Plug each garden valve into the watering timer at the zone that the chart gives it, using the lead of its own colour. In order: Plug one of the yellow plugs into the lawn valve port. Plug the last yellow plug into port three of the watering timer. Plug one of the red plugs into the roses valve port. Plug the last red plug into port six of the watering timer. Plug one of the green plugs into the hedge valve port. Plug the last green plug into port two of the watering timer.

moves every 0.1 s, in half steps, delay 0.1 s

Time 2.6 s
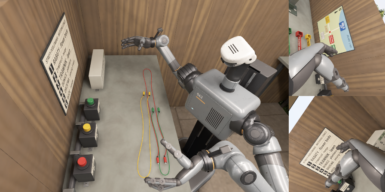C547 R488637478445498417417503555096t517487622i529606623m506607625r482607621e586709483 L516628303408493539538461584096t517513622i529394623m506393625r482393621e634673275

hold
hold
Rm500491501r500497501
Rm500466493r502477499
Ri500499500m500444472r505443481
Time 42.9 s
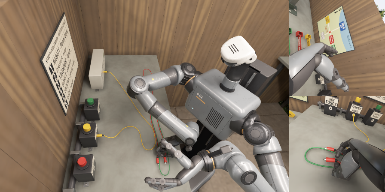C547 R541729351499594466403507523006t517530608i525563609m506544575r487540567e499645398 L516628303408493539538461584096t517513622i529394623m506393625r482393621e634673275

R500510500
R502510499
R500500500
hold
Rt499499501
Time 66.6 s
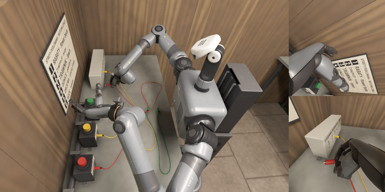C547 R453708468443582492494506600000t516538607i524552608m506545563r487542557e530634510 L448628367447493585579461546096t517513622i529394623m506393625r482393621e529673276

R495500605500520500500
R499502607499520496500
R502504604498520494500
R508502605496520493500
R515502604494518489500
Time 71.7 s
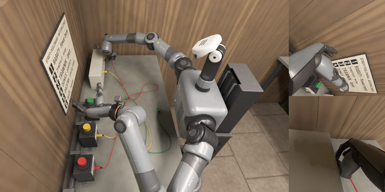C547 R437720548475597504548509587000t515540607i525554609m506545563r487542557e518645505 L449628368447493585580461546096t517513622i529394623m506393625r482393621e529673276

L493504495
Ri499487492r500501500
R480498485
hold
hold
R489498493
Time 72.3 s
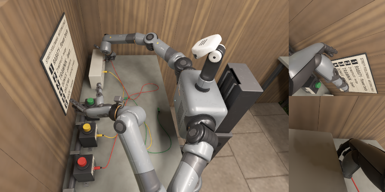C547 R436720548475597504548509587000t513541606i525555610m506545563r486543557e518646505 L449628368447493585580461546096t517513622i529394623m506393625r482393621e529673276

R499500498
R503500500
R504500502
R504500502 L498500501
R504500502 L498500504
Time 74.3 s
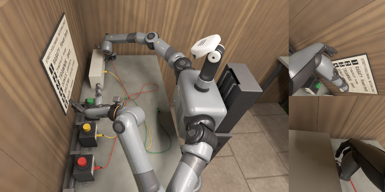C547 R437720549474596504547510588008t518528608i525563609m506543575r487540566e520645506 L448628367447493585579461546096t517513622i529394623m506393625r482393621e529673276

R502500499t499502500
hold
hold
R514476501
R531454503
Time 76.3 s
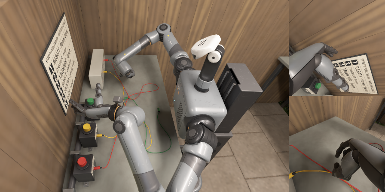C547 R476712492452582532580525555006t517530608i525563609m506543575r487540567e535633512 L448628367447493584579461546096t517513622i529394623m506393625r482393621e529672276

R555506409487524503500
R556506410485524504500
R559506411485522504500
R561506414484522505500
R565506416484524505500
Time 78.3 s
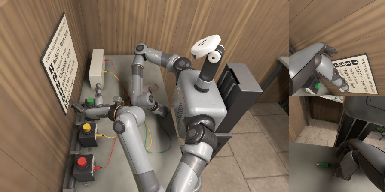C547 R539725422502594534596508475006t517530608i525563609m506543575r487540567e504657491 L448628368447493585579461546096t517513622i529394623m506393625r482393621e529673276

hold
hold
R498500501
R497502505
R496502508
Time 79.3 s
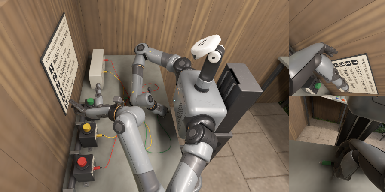C547 R538726424501594534597508476006t517530608i525563609m506543575r487540567e505657493 L448628367447493585579461546096t517513622i529394623m506393625r482393621e529673276

R498508507500498500500
R498510504
R500510503
R500510503
R500510503
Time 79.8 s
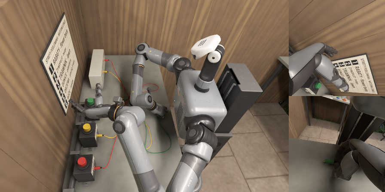C547 R537728426501594534597508476006t517530608i525563609m506543575r487540567e506658494 L448628367447493584579461546096t517513622i529394623m506393625r482393621e529673276

R500512503
R500510500e497500497
R500506500e497498497
R500504500e499500498
R500506500e500504500
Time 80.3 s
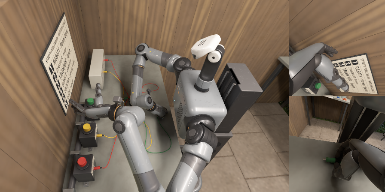C547 R537731426501594535597507476006t517530607i525563609m506543575r487540567e506658493 L448628367447493584579461546096t517513622i529394623m506393625r482393621e529673276

R500500500
hold
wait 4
R501498502t500503500i499495500
R501496502
Rt500503500i499495500
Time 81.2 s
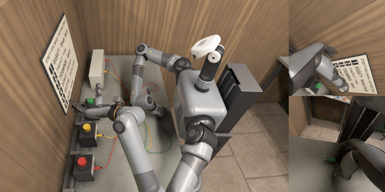C547 R537731427501594534597508476003t517532608i525559609m506543575r487540567e506658494 L448628367447493584579461546096t517513622i529394623m506393625r482393621e529673276

Rt500503500i499494500
Ri499495500
Rt500503500i499494500
Rt500504500i500498499
Rt501501499i500497498
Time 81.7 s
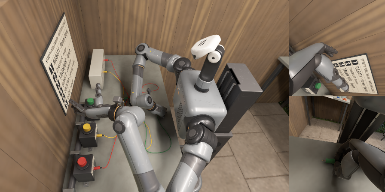C547 R537730427501594534597508476000t517534608i524553610m506543575r487540567e506658494 L448628367447493584579461546096t517513622i529394623m506393625r482393621e529673276

Rt501505497i500494496m500500498r500500498
Rt501508496i499490494m500500497r500500497
Rt501510496i499490494
Rt502509496m500500497r500500497
Rm500500497r500500497
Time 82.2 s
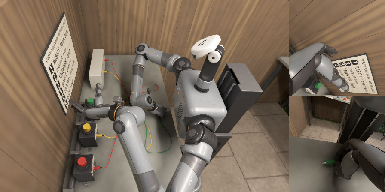C547 R537730427501594534597508476000t516536607i524551609m506543572r487540564e506658494 L448628367447493584579461546096t517513622i529394623m506393625r482393621e529673276

Rt503509496i500491495m500500497
R500498500m500500497r500500497
R500490500
R500480500t503510495i499490494m500500497r500500497
R500464500m500500497r500501497
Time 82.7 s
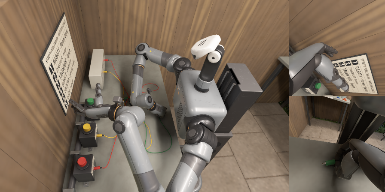C547 R537729427501594534597508477000t516536607i524551609m506544568r487540560e507658494 L448628367447493585579461546096t517513622i529394623m506393625r482393621e529673276

R499452498m500500497
R489440496498494504500
R476438496495486509500t503511495m500501498r500501499
R465456495493478514500
R459480495491472518500
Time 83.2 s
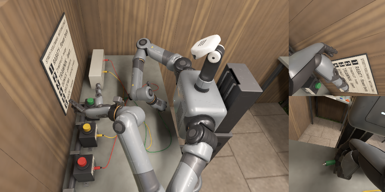C547 R532714426492595531598513486000t515537607i524551609m506544564r487542557e507649495 L448628367447493585579461546096t517513622i529394623m506393625r482393621e529673276

R455492496490470519500
R455496496490470519500
R455498496491470520500
R455498496491468520500
R455498496490468519500
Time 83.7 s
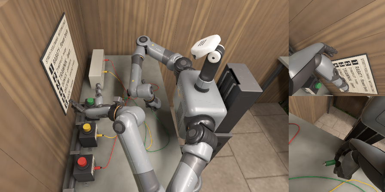C547 R519713424467593515594531512000t515537607i524551609m506545564r487542557e506645493 L448628367447493584579461546096t517513622i529394623m506393625r482393621e529673276

R453498497490470519500
R452498498490470519500
R451496496490468516500
R447496495492466512500e509484508
R442498496494466508500
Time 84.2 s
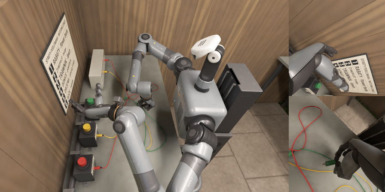C547 R504712422452587494581547536000t515537607i524551609m506545564r487542557e509641495 L448628367447493585579461546096t517513622i529394623m506393625r482393621e529673276

R439498495495464504500
R438498494497462500500
R437496495497462497500
R438496494497464497500
R438498494497464497500
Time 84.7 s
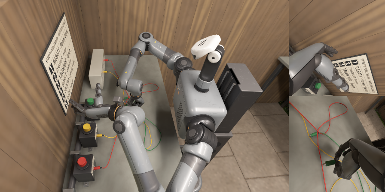C547 R489711420457587476566548557000t515537607i524551609m506545564r487542557e509640496 L448628367447493584579461546096t517513622i529394623m506393625r482393621e529673276

R435500494497462497500
R427506493497464500500
R422512494497468500500
R431524495499480498500
R444532494500492500500e480508475
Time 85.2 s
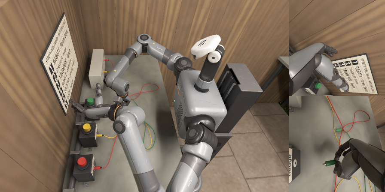C547 R470713417469587462546548574000t515537607i524551609m506545564r487542557e506642493 L448628367447493584579461546096t517513622i529394623m506393625r482393621e529673276

R469522497e489502486
Re497502497
hold
hold
hold
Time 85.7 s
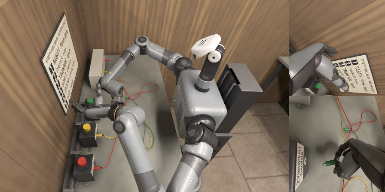C547 R464717417470587462545548575000t515537607i524551609m506545564r487542557e504644490 L448628367447493584579461546096t517513622i529394623m506393625r482393621e529672276

R499500498
R496502501500502497500
R488506505501506489500
R479510506502508483500
R472512507502508480500
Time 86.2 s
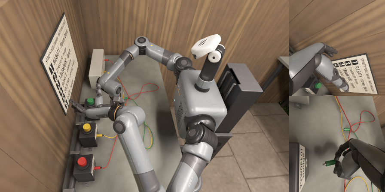C547 R462718417473589463549545574000t515537607i524551609m506545564r487542557e503645489 L448628367447493584579461546096t517513622i529394623m506393625r482393621e529672276

R471510506502506483500
R470506501501504492500
R473502499
R482500500
R489498499
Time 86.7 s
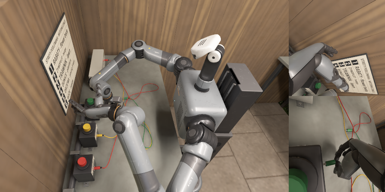C547 R455720418481592465557539572000t515537607i524551609m506545564r487542557e499648483 L448628367447493584579461546096t517513622i529394623m506393625r482393621e529672276

R489498499
R489498499
R489496499
R490496498
hold
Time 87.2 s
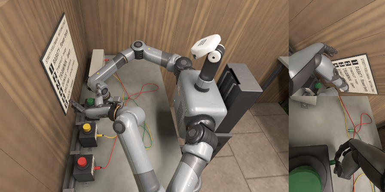C547 R452719418481592465557539572000t515537607i524551609m506545564r487542557e498648482 L448628367447493585579461546096t517513622i529394623m506393625r482393621e529672276

hold
hold
R493498498
R489498499
R487498497
R485498497
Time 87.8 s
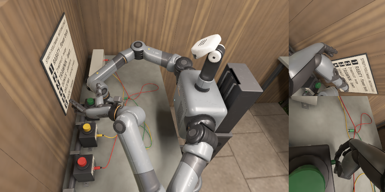C547 R451719418481592465557539572000t515538607i524551609m506545564r487542557e498648481 L449628368447493585579461546096t517513622i529394623m506393625r482393621e529672276

R485498497
R485498497
R482498497
R481496495
Ri499487492r500501500
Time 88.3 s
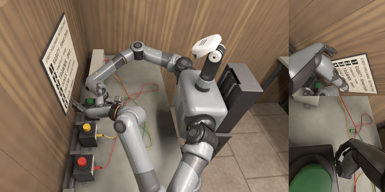C547 R450719418481592465557539573000t513540607i524553610m506545564r487542557e497648480 L449628368447493585579461546096t517513622i529394623m506393625r482393621e529672276

hold
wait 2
R493498498
R500500500
R504500502
R504500502
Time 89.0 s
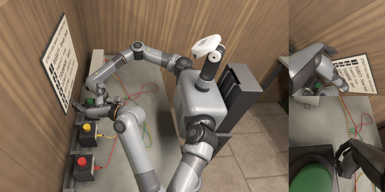C547 R450719418481592465557539572000t513539607i524553610m506545564r486543557e497648481 L448628367447493584579461546096t517513622i529394623m506393625r482393621e529672276

R503500500
hold
R502500499
hold
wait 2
Rt504509496i499491493m500500501
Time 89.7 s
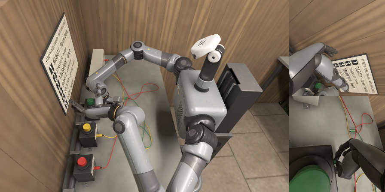C547 R450719418481592465557540572000t514538607i524551610m506545564r486543557e498648481 L448628367447493584579461546096t517513622i529394623m506393625r482393621e529672276

Rt504502498i500499496m500499505r500498504
Rt504495500i501508498m500501507r500499505
Rt503492501i501511500m500500510r500497508
Rt503492501i501511501m500500507r500498507
Rt502493501r500499505
Rt501495500i500502500
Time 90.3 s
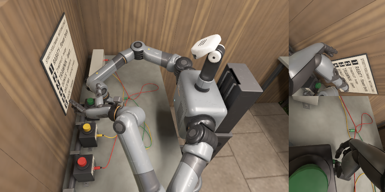C547 R451719418481592465556540573004t517532607i525561609m506544573r487540564e498648481 L448628367447493584579461546096t517513622i529394623m506393625r482393621e529672276

Rt501497500
Ri500499500
Rt500502500
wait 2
R514478501t500502500
R531458503
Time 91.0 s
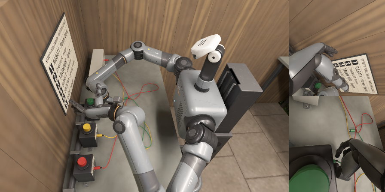C547 R450719418480592465556540572008t518529608i525563609m506544574r487540567e498648481 L448628367447493584579461546096t517513622i529394623m506393625r482393621e529672276

R553456505
R573466510501500502500t499497500i500504500
R571484524506496511500t499496500
R560498536511490520500
R547506542515488524500i500502500
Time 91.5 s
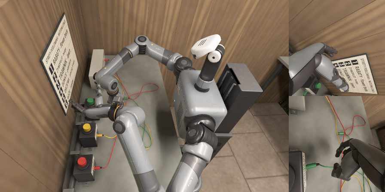C547 R467711422475591467552541575011t517527608i526566609m506544574r487540567e506641493 L448628367447493585579461546096t517513622i529394623m506393625r482393621e529673276

R535508543517488527500t500499500
R528508544517488527500
R528508544517488524500
R532510551521486519500
R535510559524484511500
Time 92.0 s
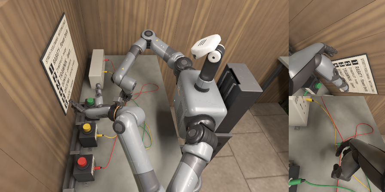C547 R475713435456587477532539586013t517526608i526567609m506544574r487540567e515637501 L448628367447493585579461546096t517513622i529394623m506393625r482393621e529673276

R533510559526484500500e524486517
R531510557528486490500
R530512556528486487500
R529514551525486487500
R522526539520490489500
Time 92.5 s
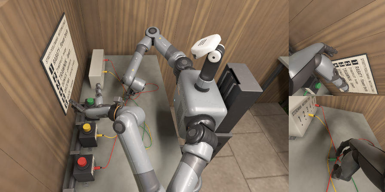C547 R484716451461592493519515597013t517526608i526567609m506544574r487540567e521635505 L448628367447493585579461546096t517513622i529394623m506393625r482393621e529672276

R513536523512494493500
R505526509
R501508502
hold
hold
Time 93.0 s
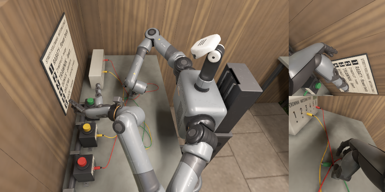C547 R487722456466594498515507599013t517526608i526567609m506544574r487540567e520638505 L448628367447493584579461546096t517513622i529394623m506393625r482393621e529672276

R482502494500502500500
R467506488
R466512487
R471516487500502500500
R485518494
